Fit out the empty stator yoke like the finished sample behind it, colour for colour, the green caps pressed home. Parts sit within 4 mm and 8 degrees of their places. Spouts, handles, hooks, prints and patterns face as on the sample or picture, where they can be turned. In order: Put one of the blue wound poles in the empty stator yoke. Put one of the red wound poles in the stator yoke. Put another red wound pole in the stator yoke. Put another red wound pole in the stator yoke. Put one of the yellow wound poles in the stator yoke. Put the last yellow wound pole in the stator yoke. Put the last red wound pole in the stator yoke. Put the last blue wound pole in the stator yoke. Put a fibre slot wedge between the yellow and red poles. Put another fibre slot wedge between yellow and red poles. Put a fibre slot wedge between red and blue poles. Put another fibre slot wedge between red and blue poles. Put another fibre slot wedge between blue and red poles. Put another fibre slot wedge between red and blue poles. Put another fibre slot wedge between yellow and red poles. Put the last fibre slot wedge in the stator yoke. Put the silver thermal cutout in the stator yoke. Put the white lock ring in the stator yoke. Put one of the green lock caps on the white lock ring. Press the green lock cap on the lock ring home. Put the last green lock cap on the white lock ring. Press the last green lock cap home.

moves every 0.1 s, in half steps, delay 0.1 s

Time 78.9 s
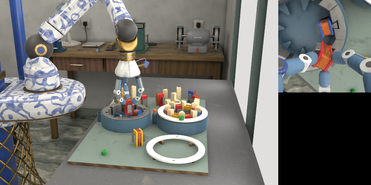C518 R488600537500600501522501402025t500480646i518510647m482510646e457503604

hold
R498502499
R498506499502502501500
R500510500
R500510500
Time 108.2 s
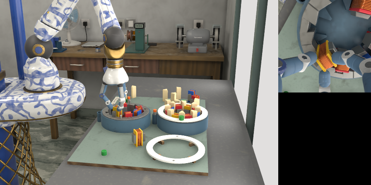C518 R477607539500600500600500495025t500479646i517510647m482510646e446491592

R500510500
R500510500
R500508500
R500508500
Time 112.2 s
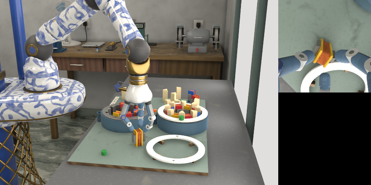C518 R497612503500600500593500536036t500474646i523513646m477513646e463511566

R499512502
R500504500
hold
hold
Rt500502500i498499500m502499500
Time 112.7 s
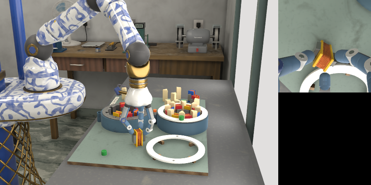C518 R497614503500600500593500536036t500474646i523513646m477513646e464512566

Rt500504500i496498500m504498500
Rt500504500i496498500m504497500
Rt500504500i496498500m504497500
Rt500504500i501500500m504497500
Rt500501499i498499499m501499499
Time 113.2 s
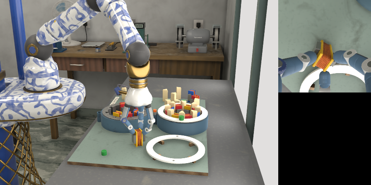C518 R497614503500600500593500536029t500478646i520512647m481511646e464512566

Rt500505497i491495496m507496496
Rt500509496i486492494m511494494
hold
Ri488494495
hold
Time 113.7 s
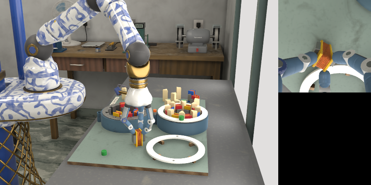C518 R497614503500600500593500536026t500479646i519511646m482510646e464512566

Ri489493495
hold
R500496500
R499486502
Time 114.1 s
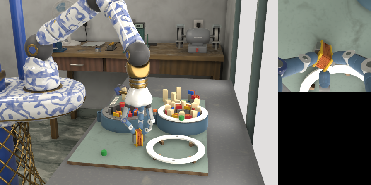C518 R497614503500600500593500536026t500480646i519511646m482510646e464512566

R499470504
R499448514500496500500
R497430529500490500500
R495426557500482500500t500510496i487492494m512494495
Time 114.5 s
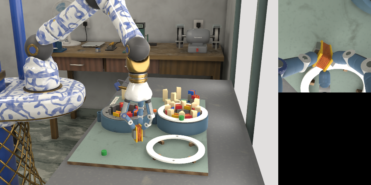C518 R497608504500600500593500537026t500479646i519511646m482510646e462509568

R493432585500474500500t500511495i485491492m513493493e457440563
R491452603500468500500t500512495i484490492m515492493e452444569
R489470615500466500500
R488486619502464501500
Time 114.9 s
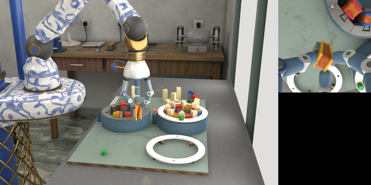C518 R496595520501600499585500553025t500480646i519511646m483510646e453497580

R490494621502462501500
R490500618502464501500
R489504615502466501500
R489514599502470501500e471486533
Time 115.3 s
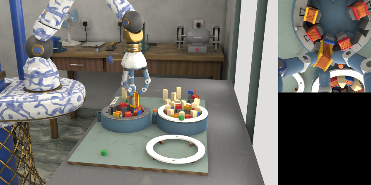C518 R494594545501600500568500573025t500480646i519510646m483510646e441488590

R493522579502474501500
R497524549500484500500
R500522523
R499512507502498501500
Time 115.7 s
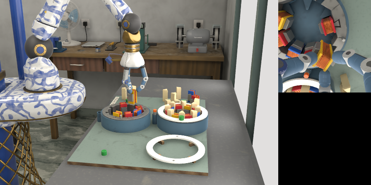C518 R493598562501600500554500584025t500480646i519510646m483510646e437486596

hold
R498498499
Ri483491492m514492493
R500500500
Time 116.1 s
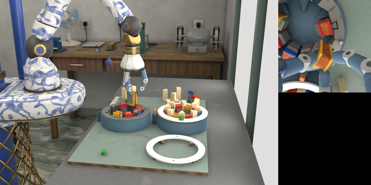C518 R492600563500600500553500585025t500480646i519510646m483510646e438487596

R503502500500502500500
R504506498500506500500
R504508498
R503510500
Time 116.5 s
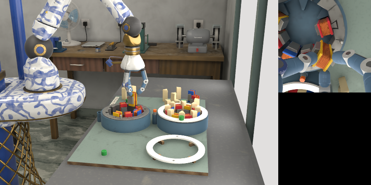C518 R493600563500600500555500584025t500480646i519511647m483510646e439487596

R500510500
R500510500
R498508499
R498508499
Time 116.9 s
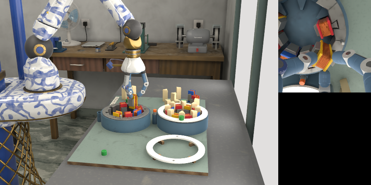C518 R493603563500600500555500583025t500480646i519511647m483510646e440488596

R500510500
R500510500
R500510500
R500510500
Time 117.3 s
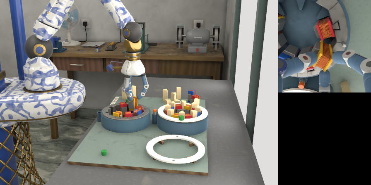C518 R493605562500600500555500583025t500480646i519511647m483510646e442489596

R500510500
R500510500
R498510499
R498510499
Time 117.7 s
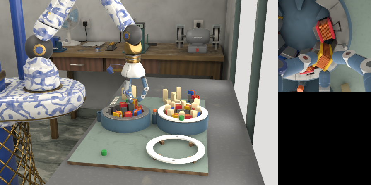C518 R493608562500600500555500583025t500480646i519511647m483510646e443490596

R500508500
R500508500
R500510500
R500508500
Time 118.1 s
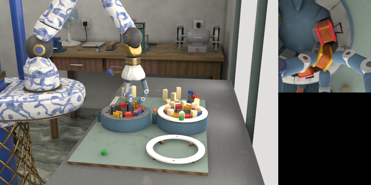C518 R493610562500600500555499583025t500480646i519511647m483510646e445491595

hold
hold
hold
R500500500t500507497i491495495m508495496
Rt500501500i499499500m501500500
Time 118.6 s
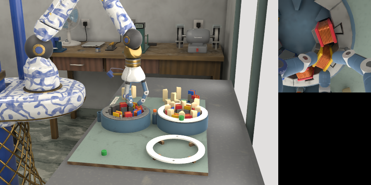C518 R493612562500600500555499583025t500480646i519511647m483510646e446491595

Rt500499500i501500500m499500500
Rt500499500i501501500m499501500
Rt500498500i502501500m499501500
hold
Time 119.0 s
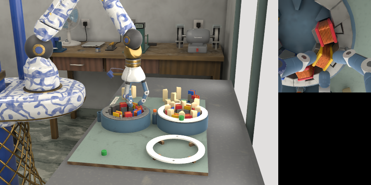C518 R493612562500600500555499583029t500477647i520511647m481511647e446492595

Rt500499499i502501500m499501499
Ri503502500
hold
hold
